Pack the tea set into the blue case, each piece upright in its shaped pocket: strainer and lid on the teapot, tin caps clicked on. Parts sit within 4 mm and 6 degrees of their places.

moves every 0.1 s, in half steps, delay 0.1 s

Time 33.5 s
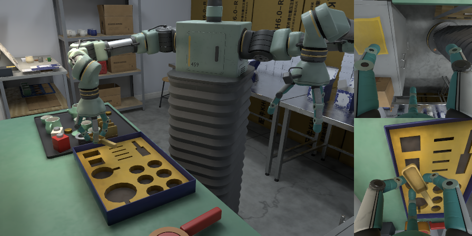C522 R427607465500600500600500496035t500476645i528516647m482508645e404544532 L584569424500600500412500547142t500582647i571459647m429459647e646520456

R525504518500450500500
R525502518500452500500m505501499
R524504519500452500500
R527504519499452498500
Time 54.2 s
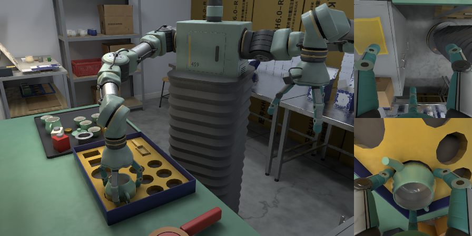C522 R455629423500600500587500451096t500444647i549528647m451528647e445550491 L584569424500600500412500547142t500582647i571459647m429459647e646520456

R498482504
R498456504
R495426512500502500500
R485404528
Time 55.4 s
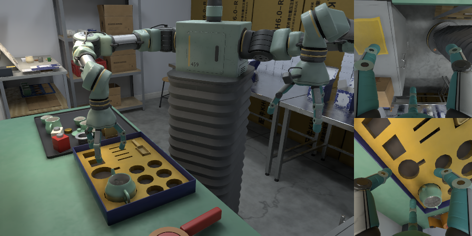C522 R437610453500600500585500448099t500442647i550529647m450529647e414535515 L584569424500600500412500547142t500582647i571459647m429459647e646520456

R424500631500504500500
R423500632502504499500
R423502632502504499500
R421500631502506499500
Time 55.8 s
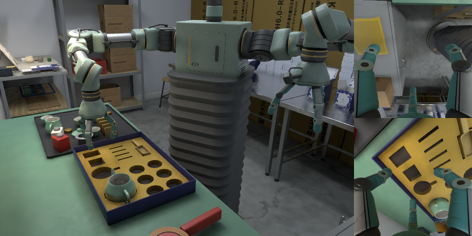C522 R424610474500600499584500445099t500442647i550529647m450529647e402534536 L584569424500600500412500547142t500582647i571459647m429459647e646520456

R421500631
R423502629501506502500
R424504628e488496630
R426508627501504502500e494500627
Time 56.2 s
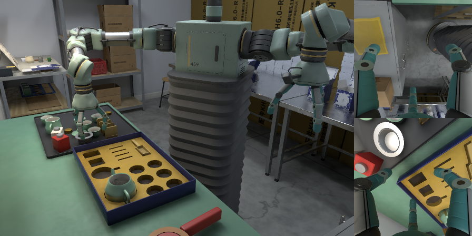C522 R411611494500600500582500443099t500442647i550529647m450529647e396534558 L584569424500600500412500547142t500582647i571459647m429459647e646520456

R436512611500504500500e498504611
R452520587e502508581
R469518554
R485510528
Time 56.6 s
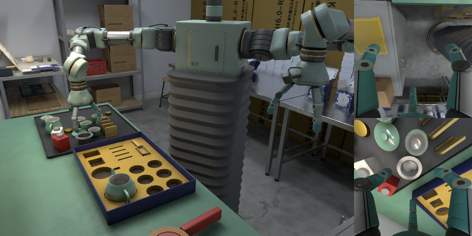C522 R401613511500600499581500441099t500442647i550529647m450529647e395534578 L584569425500600500412500547142t500582647i571459647m429459647e646520456

hold
hold
hold
hold
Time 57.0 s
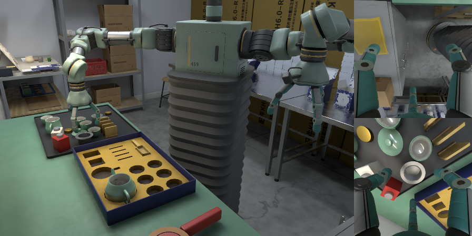C522 R400615513500600500581500441099t500442647i550529647m450529647e395535581 L584569424500600500412500547142t500582647i571459647m429459647e646520456

R501502504t500506500i497498500m503498500
R501510504t500507500m504498500
R501522504i497498500m504498500
R503534503t500502500i497498500m504498500
R501544502i496498500m503498500
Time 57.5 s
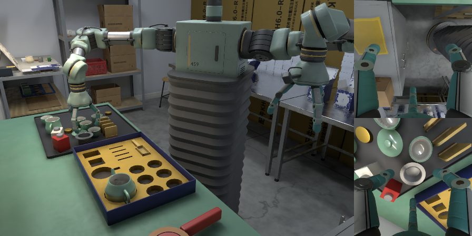C522 R400616514500600500581500441091t500448647i547527647m453527647e395535581 L584568424500600500412500547142t500582647i571459647m429459647e646520456

R501550502i499500500m501499500
R501546502t500505500i495497500m506497500
R503536503t500501500i499499500m501500500
R503522503t500504500i494497500m506497500
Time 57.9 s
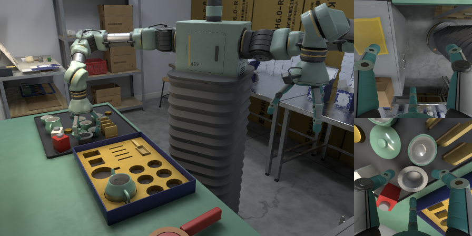C522 R400624514500600500581500441086t500449647i544526647m456525647e395538579 L584569424500600500412500547142t500582647i571459647m429459647e646520456

Rt500498500i501500500m498501500
R501502502
Rt500498500
hold
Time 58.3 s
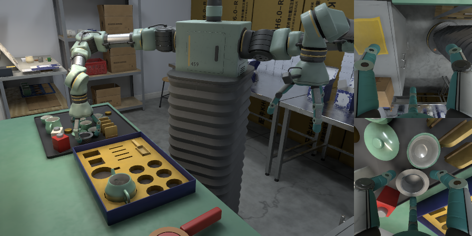C522 R400627514500600500581500441083t500450647i543525647m457525647e395539579 L584569424500600500412500547142t500582647i571459647m429459647e646520456

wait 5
Rt500505500i496498500m504497500
hold
Rt500505500i496498500
R501498502t500505500i496498500m504498500
Rt500505500i496498500m505498500
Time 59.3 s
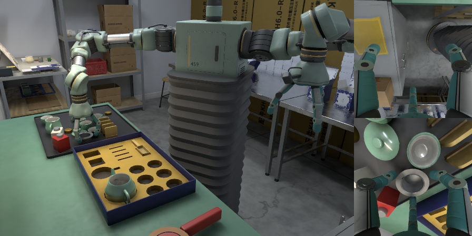C522 R400627514500600500581500441076t500454647i540523647m460523647e395539579 L584569424500600500412500547142t500582647i571459647m429459647e646520456

Rt500505500i495497500m505498500
Rt500505500i495497500m505497500
Rt500502499i497498499m503498499
hold
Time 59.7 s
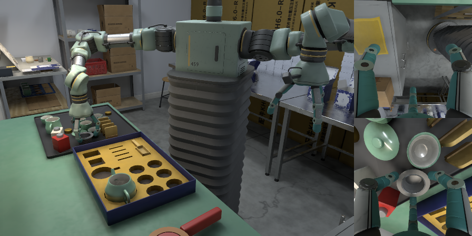C522 R400627514500600500581500441069t500458647i537522647m463522647e395540578 L584569424500600500412500547142t500582647i571459647m429459647e646520456

hold
Rt500502500m502499500
hold
R501496502
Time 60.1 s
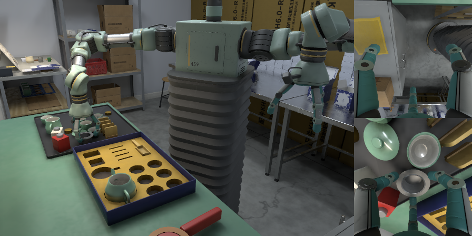C522 R400627514500600500581500441069t500458646i537521647m463521647e395540578 L584569424500600500412500547142t500582647i571459647m429459647e646520456

R501492502
R501486502
R501476502
R506456492
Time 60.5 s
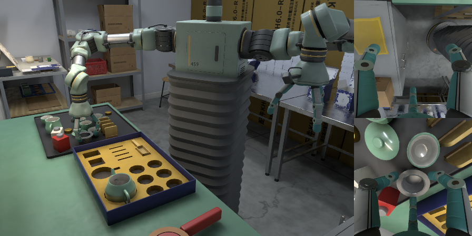C522 R400626514500600500581500441069t500458647i537521647m463522647e395539579 L584569424500600500412500547142t500582647i571459647m429459647e646520456

R516430476
R533418449500496500500e496468454
R553426420500492500500e498468416 Le496496498
R566444395500490500500
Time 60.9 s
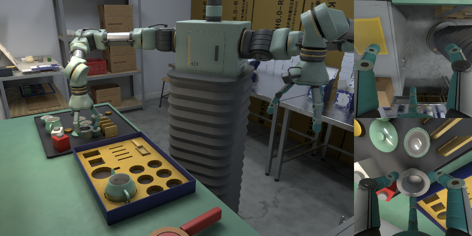C522 R403616509500600500581500442069t500458647i537521647m463522647e395536577 L584568424500600500412500547142t500582647i571459647m429459647e646520456

R576464382502490499500
R578474375502490499500
R580478374500490500500
R581482375500490500500
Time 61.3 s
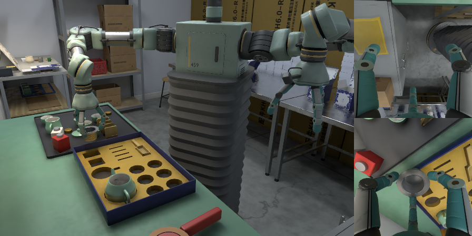C522 R415610489500600500585500447069t500458647i537521647m463522647e396533558 L584569424500600500412500547142t500582647i571459647m429459647e646520456

R580484377498490501500
R580486377498490501500
R580486377499490498500
R581486375499488498500
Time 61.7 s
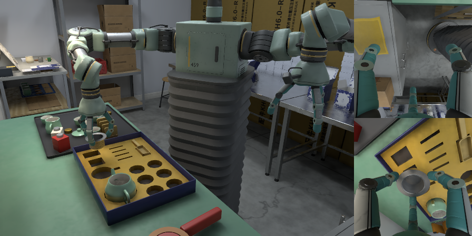C522 R427608469499600501588501452069t500458647i537521647m463522647e402532535 L584569424500600500412500547142t500582647i571459647m429459647e646520456

R580486374499488498500i498500500m502498500
R580486374498488501500
R578486375498490501500
R578488378498490501500
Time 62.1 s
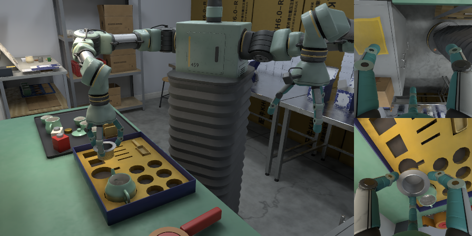C522 R439606450500600501590500457069t500458647i537522647m462521647e414533515 L584569424500600500412500547142t500582647i571459647m429459647e646520456

R578492381497490500500
R568500397497490500500
R551508421
R533512452
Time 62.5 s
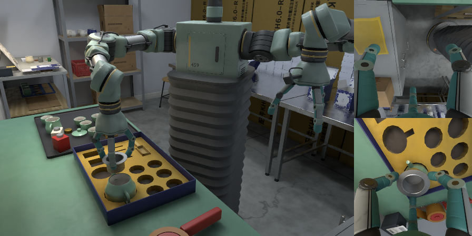C522 R453606428500600501593500463069t500458647i537522647m462521647e432534497 L584569424500600500412500547142t500582647i571459647m429459647e646520456

R515508477
Ri498498500
hold
hold
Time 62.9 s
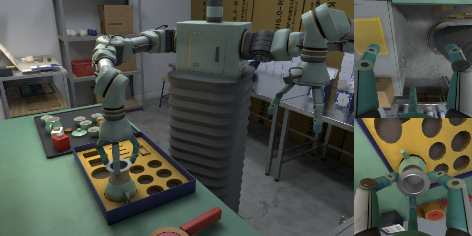C522 R456607423500600500593500463069t500458647i537522647m462521647e440536492 L584569424500600500412500547142t500582647i571459647m429459647e646520456

hold
hold
R500496503500498500500
R498502504
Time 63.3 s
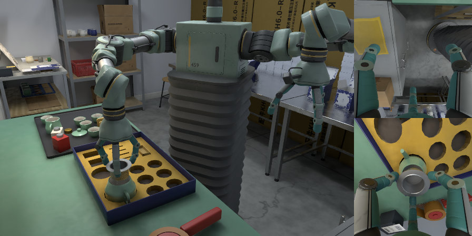C522 R456607423500600500593500463069t500458647i537522647m462521647e440536492 L584569424500600500412500547142t500582647i571459647m429459647e646520456

R497512505496500501500
R498524507494500499500m503499499
R498534507
R499540506
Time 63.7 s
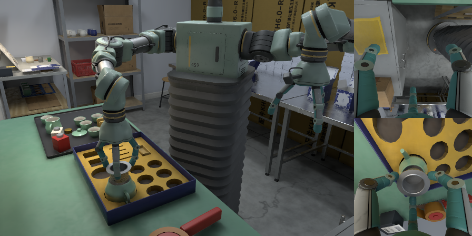C522 R455610423500600498593500464069t500458647i537522647m463521647e439537492 L584569424500600500412500547142t500582647i571459647m429459647e646520456

R500542503
R500540503
R501534504
R499524506
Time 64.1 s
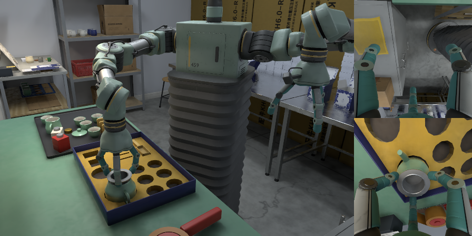C522 R455617423500600498593499464069t500458647i538522647m463521646e440542492 L584569424500600500412500547142t500582647i571459647m429459647e646520456

R499512506
hold
hold
hold
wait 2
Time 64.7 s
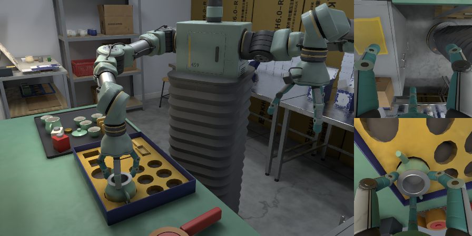C522 R455620423500600498593499464069t500458647i538522647m463521646e440544492 L584569424500600500412500547142t500582647i571459647m429459647e646520456

R499498506
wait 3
Rt500501500i499499500m501499500
Rt500499500i501500500m500499500
R498498504t500498500i501501500m499501500
Rt500497500i503502500m497502500
Rt500496500i504502500m496502500
Rt500495500i504502500m496502500
hold
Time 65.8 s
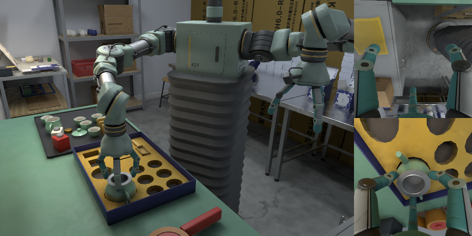C522 R455620423500600498593499464074t500455647i540523647m461523646e440544492 L584569424500600500412500547142t500582647i571459647m429459647e646520456

hold
R496484511
R487460521500498500500
R466444544500494500500
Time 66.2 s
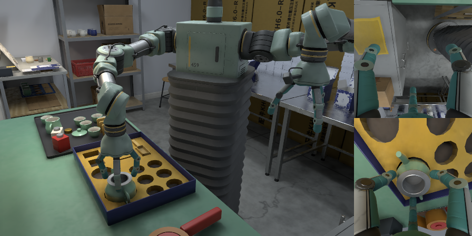C522 R455620424500600498593499464080t500452647i542524647m459524646e440544493 L584569424500600500412500547142t500582647i571459647m429459647e646520456

R441444573500490500500
R420458598500486500500
R406472612502484499500
R403484617502484499500
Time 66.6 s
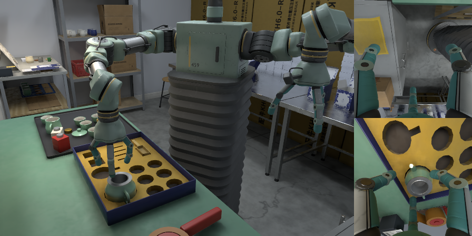C522 R447612433500600497595500468080t500452647i542524647m458524646e427537501 L584569424500600500412500547142t500582647i571459647m429459647e646520456

R404492619503484500500e414482600
R405496618503484500500e422484604
R404498616503484500500e430482607
R404500616502484499500
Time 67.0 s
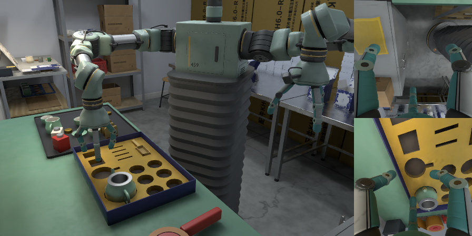C522 R431610451500600498597500477080t500452647i542524647m458524646e411533518 L584569424500600500412500547142t500582647i571459647m429459647e646520456

R403498617502484499500
R404498619502482499500
R402498620503482500500
R403498617501482502500
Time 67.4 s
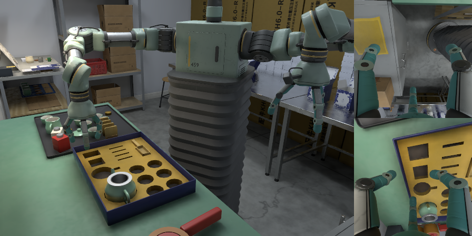C522 R418610467500600499599499485080t500452647i542524647m458524646e401532537 L584569424500600500412500547142t500582647i571459647m429459647e646520456

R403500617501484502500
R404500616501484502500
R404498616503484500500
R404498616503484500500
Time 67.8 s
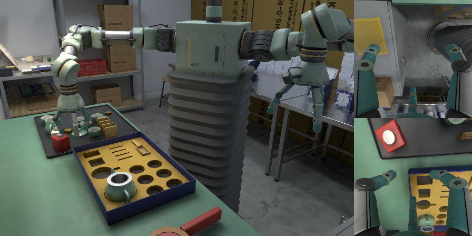C522 R399610489500600499600500496080t500452647i542524647m458524646e396531557 L584569424500600500412500547142t500582647i571459647m429459647e646520456

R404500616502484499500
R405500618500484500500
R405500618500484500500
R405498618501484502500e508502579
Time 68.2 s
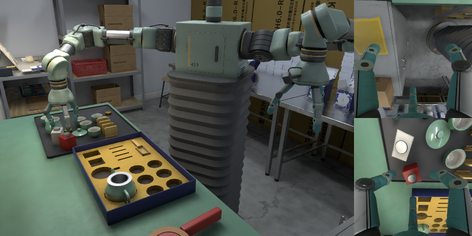C522 R383610507500600500600500506080t500452647i542524647m458524646e395532575 L584569424500600500412500547142t500582647i571459647m429459647e646520456

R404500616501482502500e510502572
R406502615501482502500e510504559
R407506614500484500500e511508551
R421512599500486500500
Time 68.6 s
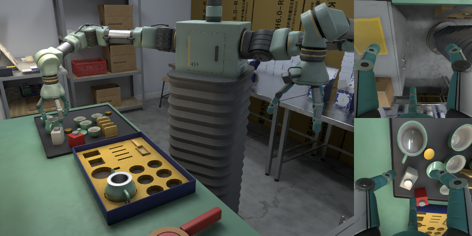C522 R368611526500600500599500515080t500452647i542524647m458524646e396533588 L584568424500600500412500547142t500582647i571459647m429459647e646519456

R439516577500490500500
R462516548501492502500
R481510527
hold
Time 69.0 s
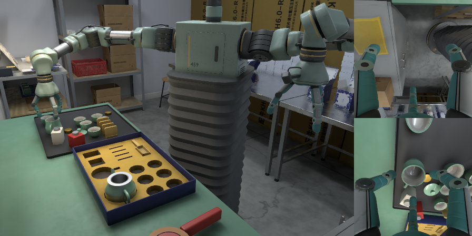C522 R356613540501600500598499522080t500452647i542524647m458524646e398534593 L584568424500600500412500547142t500582647i571459647m429459647e646520456

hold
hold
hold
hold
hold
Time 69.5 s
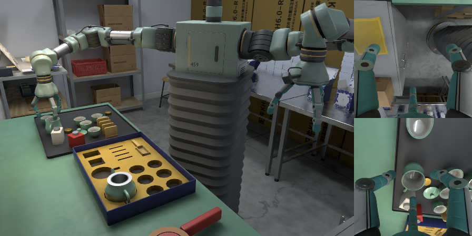C522 R355614541500600500597500522080t500452647i542524647m458524646e398534593 L584568424500600500412500547142t500582647i571459647m429459647e646520456

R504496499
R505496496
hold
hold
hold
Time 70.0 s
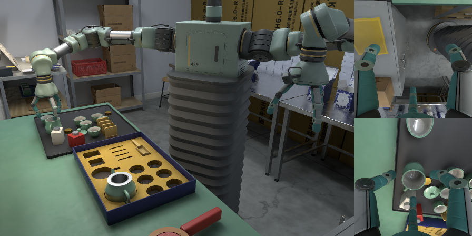C522 R355614540500600500597500522080t500452647i542524647m458524646e398534593 L584568424500600500412500547142t500582647i571459647m429459647e646520456

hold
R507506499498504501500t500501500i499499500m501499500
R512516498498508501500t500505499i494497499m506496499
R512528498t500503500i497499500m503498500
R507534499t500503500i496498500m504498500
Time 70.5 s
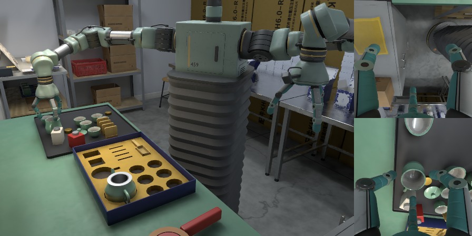C522 R356616540500600500598500520075t500454646i540523647m461522646e398535593 L584568424500600500412500547142t500582647i571459647m429459647e646520456

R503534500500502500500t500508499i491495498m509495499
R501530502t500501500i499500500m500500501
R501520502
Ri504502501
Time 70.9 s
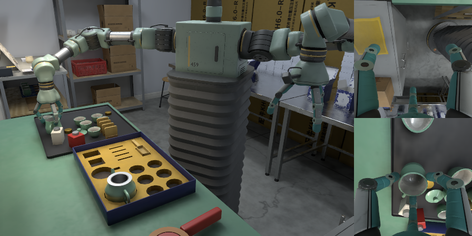C522 R356622540500600500598500519065t500459646i535520646m466520646e397536592 L584569424500600500412500547142t500582647i571459647m429459647e646520456

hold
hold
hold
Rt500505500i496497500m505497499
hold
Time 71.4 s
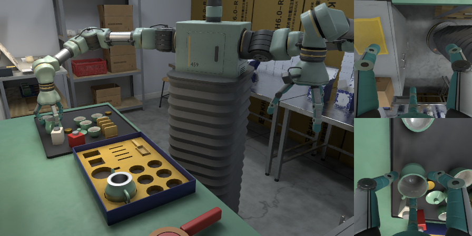C522 R356623540500600500598500519071t500456646i537522647m462521647e397536591 L584568424500600500412500547142t500582647i571459647m429459647e646520456

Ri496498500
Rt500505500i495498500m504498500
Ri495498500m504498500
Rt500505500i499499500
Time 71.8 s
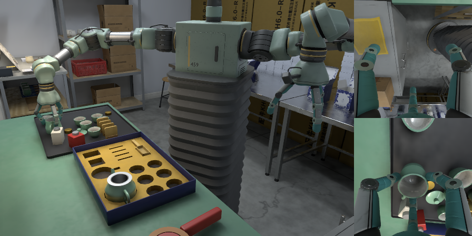C522 R356623540500600500598500519059t500462646i533519647m468518646e397536591 L584568424500600500412500547142t500582647i571459647m429459647e646520456

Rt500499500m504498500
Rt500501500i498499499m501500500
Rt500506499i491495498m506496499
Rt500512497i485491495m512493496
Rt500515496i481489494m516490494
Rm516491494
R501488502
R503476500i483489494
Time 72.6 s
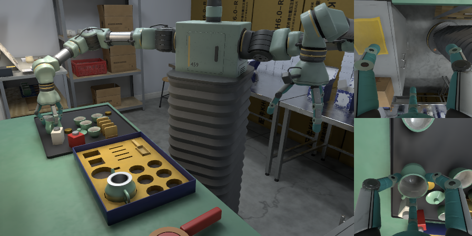C522 R356623540500600500598500519054t500464646i531519646m471516646e397536591 L584568424500600500412500547142t500582647i571459647m429459647e646520456

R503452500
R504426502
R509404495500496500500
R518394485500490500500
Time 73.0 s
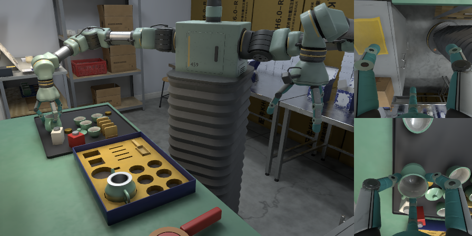C522 R356617540500600500598500519054t500464646i531519646m471516646e398535593 L584568424500600500412500547142t500582647i571459647m429459647e646520456

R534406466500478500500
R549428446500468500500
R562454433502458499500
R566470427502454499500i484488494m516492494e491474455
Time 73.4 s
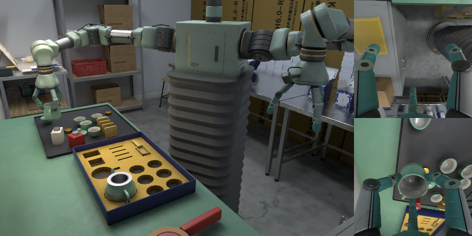C522 R361602535500600500596501528054t500464646i531519646m471516646e398532595 L584568425500600500412500547142t500582647i571459647m429459647e646520456

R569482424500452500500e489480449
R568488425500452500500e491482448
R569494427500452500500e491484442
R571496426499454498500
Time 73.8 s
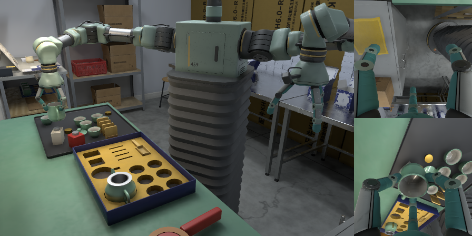C522 R371599523500600500585500552054t500464647i532518646m471516646e397529588 L584569424500600500412500547142t500582647i571459647m429459647e646519456

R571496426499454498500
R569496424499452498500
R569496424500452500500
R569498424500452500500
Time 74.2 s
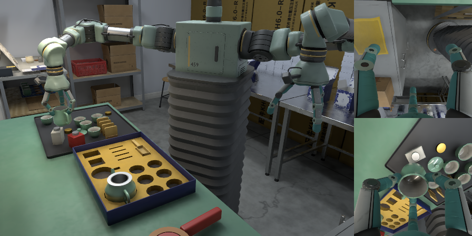C522 R382599510500600500568500573054t500464647i532518646m472516646e395527579 L584569424500600500412500547142t500582647i571459647m429459647e646520456

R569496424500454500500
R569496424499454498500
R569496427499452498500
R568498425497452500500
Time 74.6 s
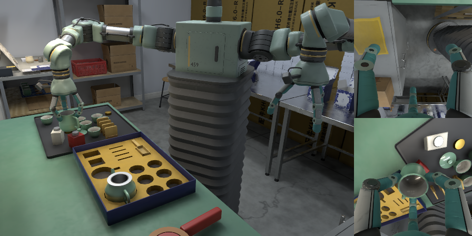C522 R392599499500600501549500587054t500464647i532518646m472516646e395525567 L584569424500600500412500547142t500582647i571459647m429459647e646520456

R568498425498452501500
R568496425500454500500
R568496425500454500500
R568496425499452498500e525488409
